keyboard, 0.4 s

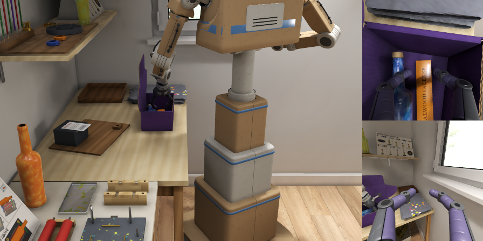R 300 448 2169, -90 -2 45, 45 0 90, 28, tips 0 -23 146, 0 22 147. L -114 783 2000, -8 91 41, 98 0 19, 44, tips 0 30 146, 0 -30 146. Base. Camera 833, 0 40 92, 100 1 0

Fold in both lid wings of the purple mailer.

R> a1 s1 x1 L> d9 r70 s13 i11 q2 j5 x8 thumb 0 -4 1 index 0 5 0
